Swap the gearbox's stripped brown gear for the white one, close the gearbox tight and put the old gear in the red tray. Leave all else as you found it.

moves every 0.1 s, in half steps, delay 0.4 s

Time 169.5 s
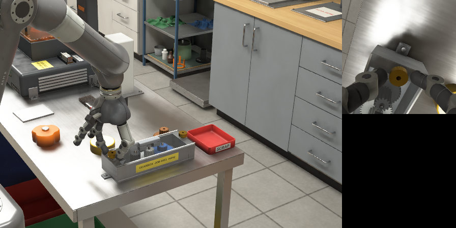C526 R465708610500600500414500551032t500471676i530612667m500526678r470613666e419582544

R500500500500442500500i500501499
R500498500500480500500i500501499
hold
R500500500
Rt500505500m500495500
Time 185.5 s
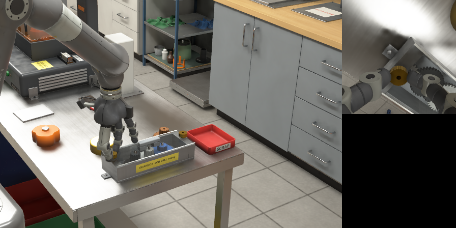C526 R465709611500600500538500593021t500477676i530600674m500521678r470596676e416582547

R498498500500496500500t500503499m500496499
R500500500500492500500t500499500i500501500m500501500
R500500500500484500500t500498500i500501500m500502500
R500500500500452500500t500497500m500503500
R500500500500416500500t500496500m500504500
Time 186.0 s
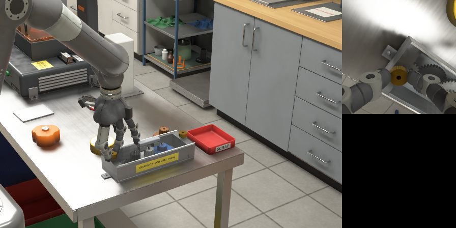C526 R465709611500600500541500591021t500477676i530599675m500521678r470595676e416582547

R500500498500400500500
R500500500500398500500i500503498r500504498
R500500500500398500500i500513492r500516491
R500500500500396500500i500519488r500520488
R500500500500396500500i500518487r500520487
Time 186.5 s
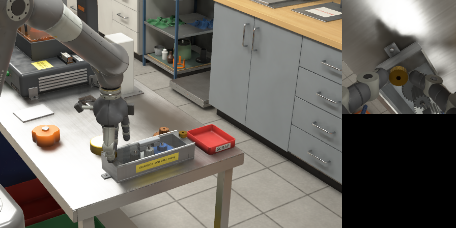C526 R465709611500600500505500600028t500473676i530600675m500524678r470595676e417582546

R500498500500398500500r500515489
R502498500500398500500i500508494r500510492
R502500500500398500500i500505496r500506495
R500500500500400500500
R500500500500406498500i500501499
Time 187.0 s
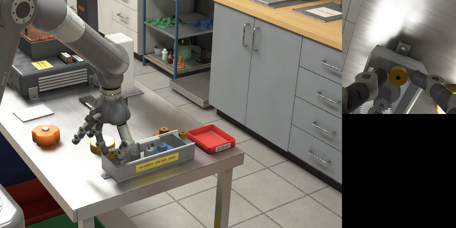C526 R465709611500600500414500551032t500471676i530618663m500526678r470616664e420582544

R500500500500442500500r500501499
R500500500500480500500
hold
Ri500502498
Rt500505500i500502498m500495500
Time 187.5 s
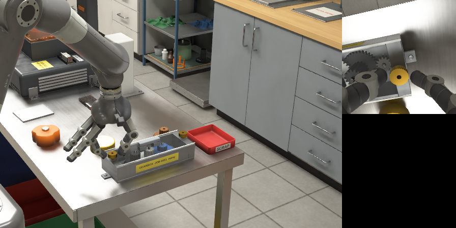C526 R465708611500600500407500463032t500471676i530624658m500526678r470624657e422583542

Rm500494500
Rt500505500i500502498m500494500
R500500498500502500500t500505500i500502498m500494500
Rt500501500m500498499
R500500500500506500500t500504498i500501499m500493497r500498502
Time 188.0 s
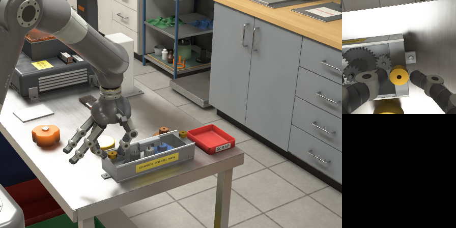C526 R465708611500600500409500459028t500473676i530623659m500524678r470625657e423583542

R500500500500516500500t500507497i500498502m500488495r500493506
R500500500500550500500t500509497i500493505m500485495
R500500500500584500500i500491507m500486495r500492506
R500500500500600500500i500492506r500492506
R500500500500602500500i500496503r500492506
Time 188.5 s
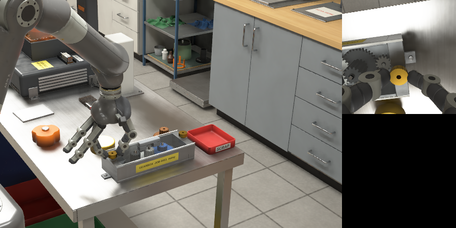C526 R465708611500600500408500462023t500476676i530622660m500522679r470624657e423583542

R500500500500602500500i500499501r500492505
R500498500500602500500r500492505
R500498498500602500500i500499500r500492505
R500500498500604500500r500492505
R500500500500604500500i500499501r500492505
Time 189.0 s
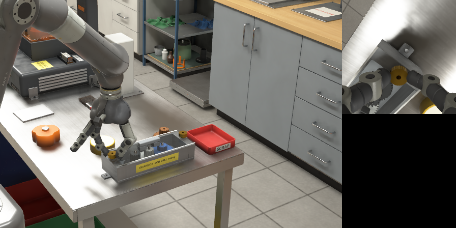C526 R465709611500600500410500544021t500476676i530608670m500520678r470612667e420582544

R500500500500602500500i500495503r500494503
R500500500500600500500
R498500500500594500500i500498501
R498500500500560500500i500498501r500498501
hold
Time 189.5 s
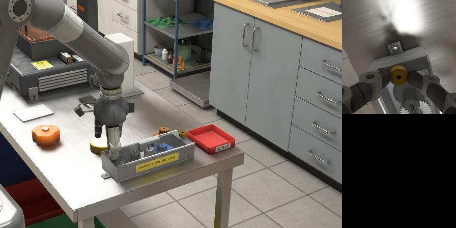C526 R465709611500600500487500599021t500477676i530608670m500520678r470600674e418582546

R500498500500502500500
Ri500498501r500499500
Rt500507498m500489497
Rt500503499i500499500m500496499
R498500500500498500500t500499500i500501499m500501500r500501500
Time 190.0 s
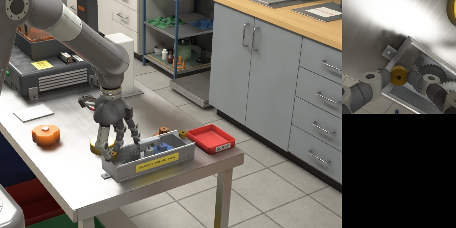C526 R465709611500600500542500591021t500477676i530602673m500520678r470596676e416582547

R498500500500494500500t500498500m500502500
R500500500500486500500t500497500m500503500
R500500500500454500500t500496500i500501500m500504500
R500500500500418500500
R500500498500402500500i500510494r500513493
R500500498500398500500i500514491r500517490
R500500500500398500500i500513491r500516490
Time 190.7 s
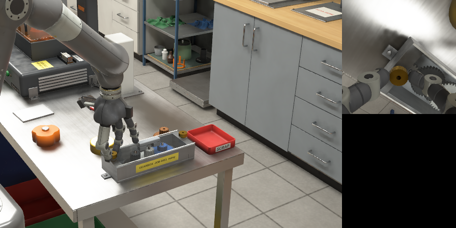C526 R465708611500600500536500593025t500474676i530602673m500523679r470596676e416582547

R502500500500398500500i500511492r500513491
R502500500500398500500i500508493r500512490
R500500500500398500500i500507494r500510492
R500500500500398500500
R500500500500398500500i500505496
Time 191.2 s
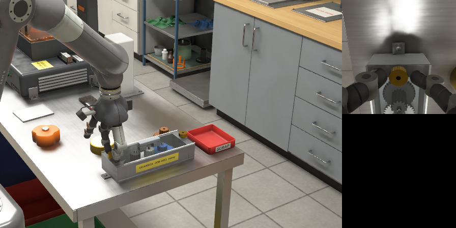C526 R465709611500600500442500581032t500471676i530616664m500526679r470612667e418582545

R500498500500398500500r500503497
R500498500500402500500
R500500500500436500500i500502498
Rr500503497
R500500500500498500500
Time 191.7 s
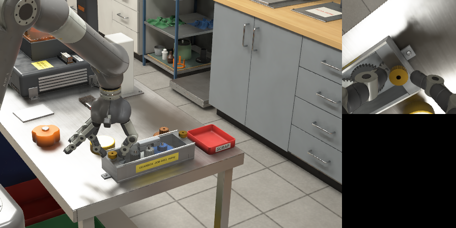C526 R465709611500600500400500497032t500471676i530623658m500526679r470624658e421582543

R500500500
Rt500504500i500502498m500495500r500503497
Rt500505500m500494500
Rt500505500m500494500
R500500500500502500500t500505500m500494500
Rt500502499m500495498
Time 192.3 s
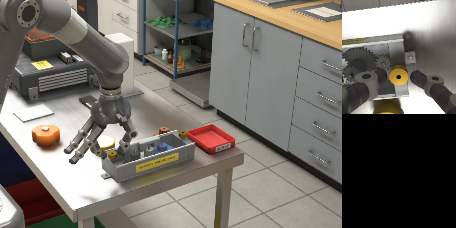C526 R465708611500600500409500459032t500471676i530623659m500526679r470622660e423583541

R500500500500506500500t500507497i500500499m500488495r500501499
R500500500500514500500t500512496i500496503m500481492r500497502
R502500500500546500500t500514495i500493506m500478491r500494505
R500498500500582500500i500493505r500493505
R500498500500598500500i500495504r500495504
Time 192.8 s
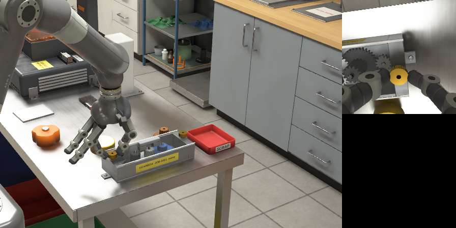C526 R465708611500600500408500461023t500475676i530622659m500521679r470621660e423583542

R500500500500602500500i500496503r500495503
R500498500500602500500i500494504r500494504
R500498498500602500500i500497502
R500500498500604500500r500494503
R500498500500602500500i500499501r500496502
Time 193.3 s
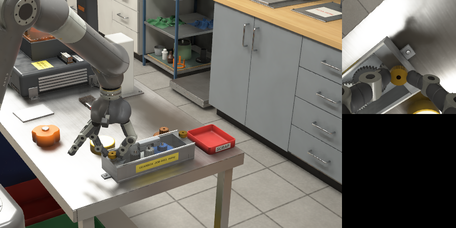C526 R465709611500600500401500514020t500477676i530612668m500520678r470612667e421582543

R500498500500602500500
R500500498500602500500r500495502
R498498498500600500500i500501500
R498498500500596500500r500495502
R498500500500564500500r500495502
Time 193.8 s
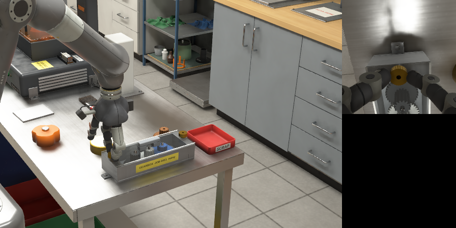C526 R465709611500600500466500594020t500477676i530608671m500520678r470603672e418582545

R498498500500524500500
hold
hold
Rt500508497m500487495
R500500500500498500500t500501500i500501500m500498500r500501500
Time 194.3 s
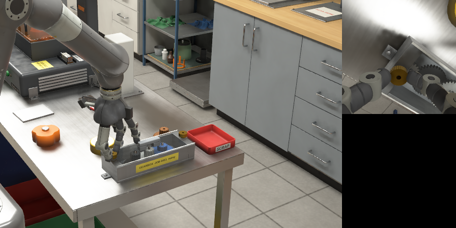C526 R465709611500600500541500591020t500477676i530607671m500520678r470596675e416582547

R500500500500494500500t500499500m500501500
R498498500500484500500t500497500m500502500
R498500500500450500500t500496500i500501500m500503500
R500500500500414500500m500503500
R502500498500400500500i500502499m500504500r500505497
R502500498500398500500i500509493r500516491
R500500500500396500500i500510492r500519489
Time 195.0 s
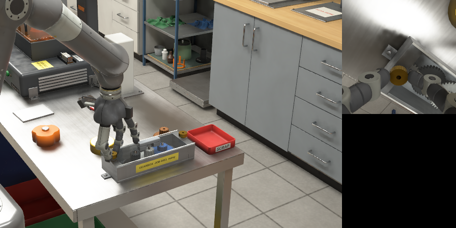C526 R465709611500600500536500593024t500475676i530607671m500522679r470596676e416582547

R500500500500398500500i500511492r500519488
R500500500500398500500i500511491r500514490
R500500500500398500500i500507494r500509492
R500500500500398500500i500505496
R500500500500398500500i500505496r500504496
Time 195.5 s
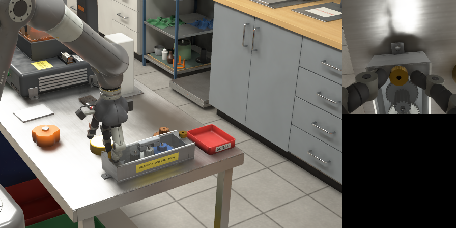C526 R465709611500600500448500586032t500472676i530612668m500527679r470609669e418582545

R500500500500398500500i500508493r500505496
R500498500500404500500i500505496
R500500500500442500500i500503497r500505496
Rr500502498
R500500500500498500500
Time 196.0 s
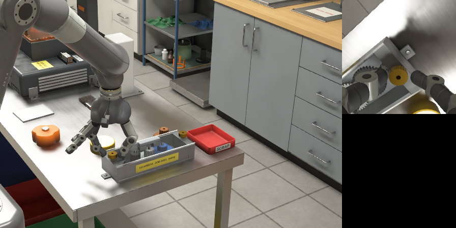C526 R465709611500600500401500514032t500472676i530618663m500527679r470619662e421582543

hold
Rr500502498
Rt500504500m500495500r500502498
Rt500505500m500494500
Rt500505500m500494500
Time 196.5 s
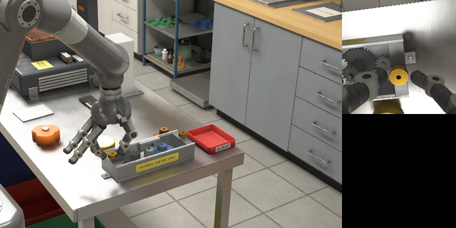C526 R465709611500600500409500459032t500472676i530624657m500527679r470623658e423583542

R500500500500502500500t500505500m500494500
Rt500503499m500494498r500502498
R500500500500506500500t500509497i500495504m500486495r500499500
R500500500500516500500t500514494i500493506m500478490r500495504
R500500500500546500500t500515494i500492506m500476490r500493506
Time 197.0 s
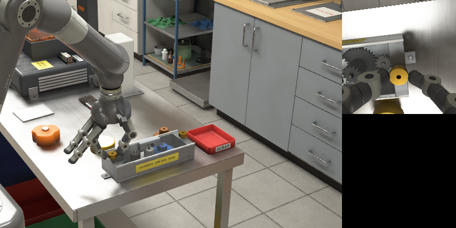C526 R465709611500600500409500460024t500475676i530624657m500522679r470622659e423583541

R500500500500578500500t500516494i500492506m500475490r500494505
R500500500500594500500i500492506r500495503
R500500500500596500500i500492505r500495503
R500498498500596500500i500492505m500476490
R500498498500596500500i500492505r500501499
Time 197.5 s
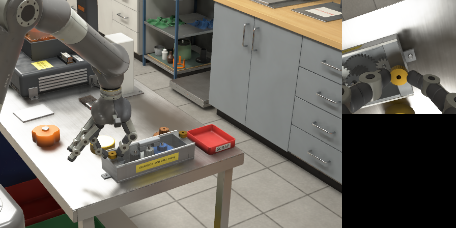C526 R465709611500600500403500477021t500477676i530618662m500521678r470615665e422583542

R500500498500596500500i500492505
R498500498498596500500i500492505
R500500500500596500500i500491504
R500500500500590500500
R500500500500556500500
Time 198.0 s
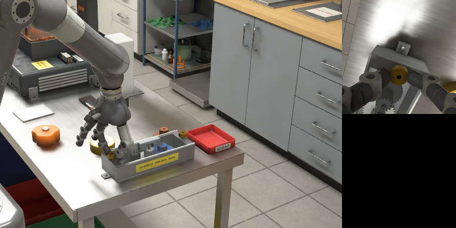C526 R465709611500600500422500562020t500477676i530607670m500521678r470603673e419582544

R500500500500520500500
hold
R500500500500502500500
hold
R500500500500506500500
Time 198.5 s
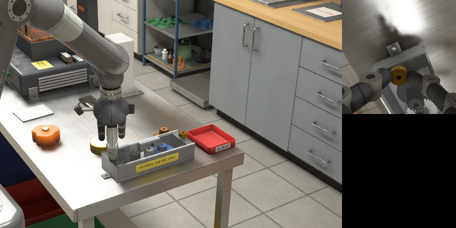C526 R465709611500600500489500599020t500477675i530595675m500521678r470603674e417582546

R500500500500524500500
R500500500500546500500
R500500500500566500500
R502500500500574500500
R506500497500550500500
R506500497500520498500
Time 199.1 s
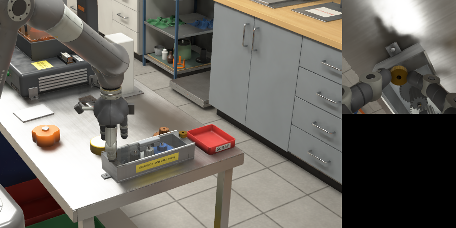C526 R465709611500600500501500600020t500477675i530595675m500521678r470603674e417582546

hold
hold
Rt500511496i500499501m500482493r500504497
Rt500504499i500500501m500494498r500502499
Rt500499500i500500499m500501500r500501500
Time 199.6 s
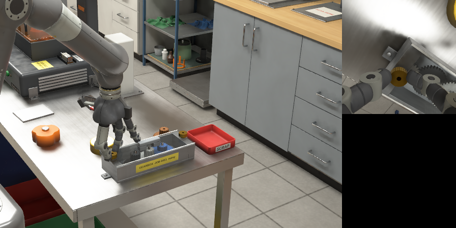C526 R465709611500600500541500591020t500477675i530595675m500520678r470602674e416582547

R504498497t500498500i500500499m500502500
R504484499t500497500m500503500
R502470500t500496500i500501500m500503500
R502464502t500496500i500515493m500504500r500511493
R511466507i500517491r500512492
R533476522i500520488
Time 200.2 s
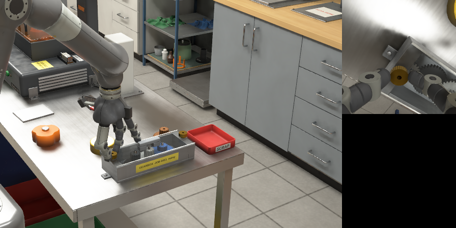C526 R465708611500600500542500591024t500476676i530595675m500523678r470602674e416582547

R555486535t500499500i500517488r500511491
R575494550500500502500r500510492
R591498558i500507494r500509492
R597500562i500504497r500508493
R597500564
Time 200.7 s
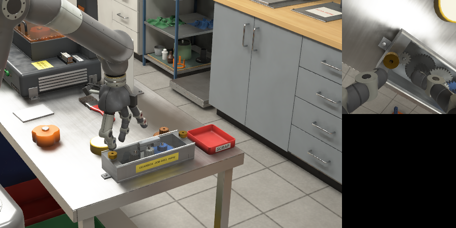C526 R469700613501600500542500591032t500472676i530611667m500527678r470613667e415581546

R597500564
R597502564r500504496
R593506560
R582512554
R558520539r500504496
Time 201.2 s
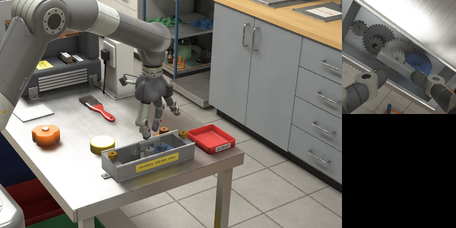C526 R495699630499600499542501591033t500471676i530625657m500527678r470622660e433593560

R535528523
R517528510
R504526501
R500522498
R500516500
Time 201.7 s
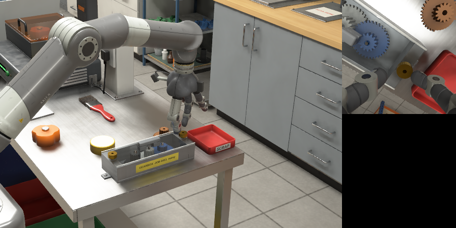C526 R515702643499600499542501591033t500471676i530625657m500527678r470622660e448614574

hold
hold
hold
hold
Rt500504500m500495500r500503497
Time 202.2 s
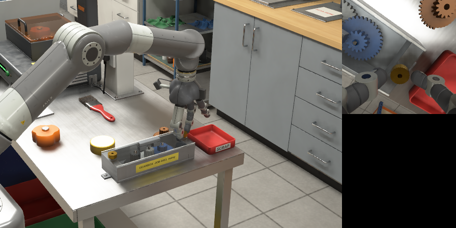C526 R518709645500600500542500591033t500471676i530625657m500527678r470622660e451617576

Rt500510500m500494500
hold
R500500500500502500500t500505500m500494499
R500500500500506500500t500502499m500494498
R500502500500516500500t500507497i500497503m500485495r500501499
R500502500500548500500t500513495i500493506m500477491r500497503
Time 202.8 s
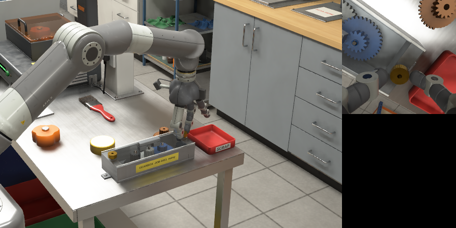C526 R518709645500600500542500591026t500474676i530625657m500524679r470621660e451617576

R498500500500580500500t500515494i500492506m500476490r500493505
R496500501500596500500t500515494i500492506m500475490r500492506
R495500505500600500500t500516494i500492506m500477491r500492506
R495500507500600500500t500515494i500492505r500492505
R497500506500600500500i500492505r500493505
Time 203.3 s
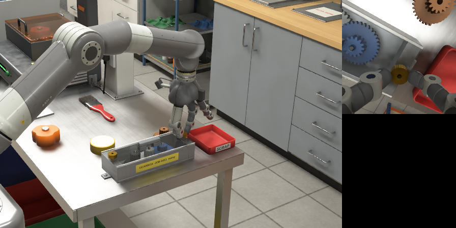C526 R518709645500600500558500582021t500478676i530622659m500522678r470619662e450617577

R498502502500600500500i500492505r500496502
R499500506502592500500i500492505r500496502
R501500508500558500500i500492505r500500499
R503502506t500516494i500492504
hold
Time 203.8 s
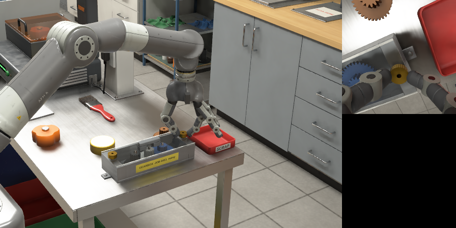C526 R517709644500600499600500502019t500477676i530609669m500520678r470607670e446617581

R500502502502500498500
Ri500497501
R502502502500500500500
R503502504
hold
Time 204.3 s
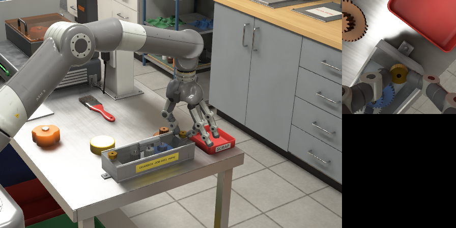C526 R517709645499600500591500459020t500478675i530598675m500520678r470601674e444618583

R502502502500504500500
R502502502500522500500
R502502502500544500500
R502502502500564498500
R503502504500572498500
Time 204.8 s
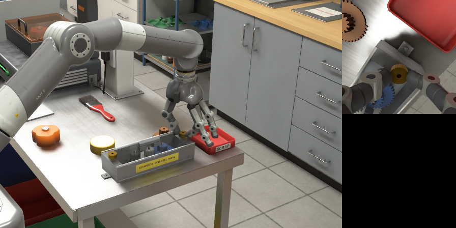C526 R517709645500600500591500459020t500478675i530595676m500520678r470601674e444617583

R507502505500548498500
R506502503500518500500
R504502501
hold
R500500500500500500500
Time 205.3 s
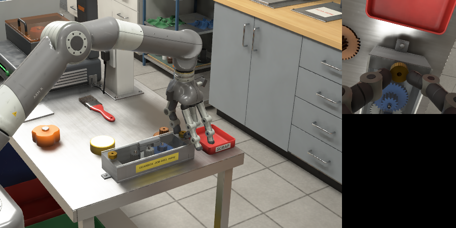C526 R516708644500600500565500424019t500478675i530595676m500520678r470601674e441618585

hold
hold
hold
R500500500
hold
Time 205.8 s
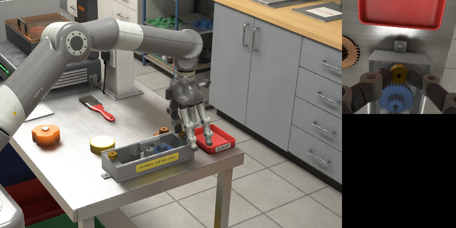C526 R517708645499600500558500419019t500478675i530595676m500520678r470601674e441618586

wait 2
Rt500515495m500478491r500506497
R502502502t500507497m500489496r500503498
R504502501t500499500m500500501r500499500
Rt500498500m500501500r500496502
R502500502t500497500m500502500r500495503
R502486500t500496500m500503499r500497502
R500470500t500495500i500510495m500505499r500506497
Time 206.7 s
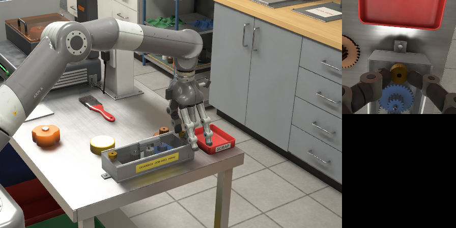C526 R517708645499600500558500419019t500478675i530595676m500521678r470604673e441618586

R498464502500496498500i500519489r500515490
R493470509500486500500t500498500i500520488r500517489
R485484526497456504500i500519487m500501500r500510493
R478498543491426507500i500513491r500509492
R471508552487408508500i500508494r500508493
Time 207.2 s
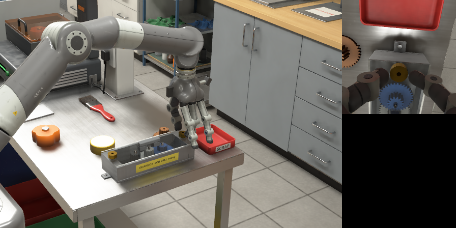C526 R517706645499600500558500419027t500474676i530595676m500524678r470600675e441618585

R467512553487402506500i500504497r500510491
R467516553486398504500
R467518553486396502500i500501499r500503497
R467522553486398498500r500503497
R468524547487402496500
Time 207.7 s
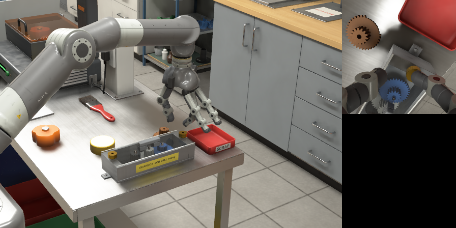C526 R513702653497600493590499457033t500471676i530623659m500527678r470616664e444625589

R474526534491430495500i500502498r500503497
R486524518496464497500
R497514506r500503497
R500506502500498500500
Rr500505496
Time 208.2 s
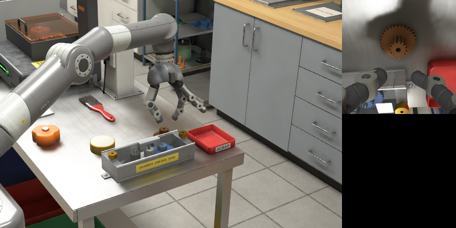C526 R505706666508598483590500543033t500471676i530623659m500527678r470618663e439637599

R500498500502500500500r500506495
R500498500
Rr500505496
R500502500r500505496
R500512500r500505496
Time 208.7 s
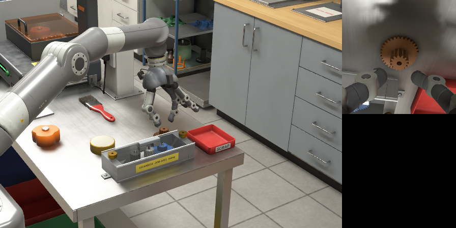C526 R502711670514597482577500564033t500471676i530622659m500527678r470616665e437637600

R500526498r500504497
R500534500
R500532500
R500524500
R500514500
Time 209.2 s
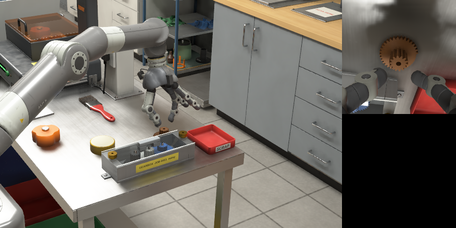C526 R502711670515597483577500564033t500471676i530622659m500527678r470622659e437636600

R500506500
hold
hold
hold
hold
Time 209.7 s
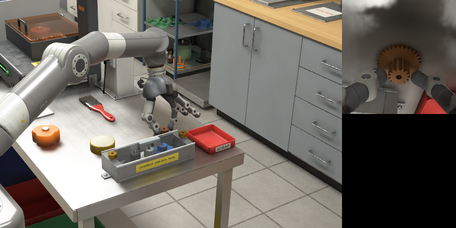C526 R502719670514597483577500564033t500471676i530622659m500527678r470624658e437638601

Rt500507500i500502498m500493500
Rt500501500m500499500
Rt500504499i500501499m500494498r500499500
Rt500505500i500503497m500495500r500501499
Rt500504500m500496500
Rt500500501m500501501
Rt500501499i500503498m500497499r500502498
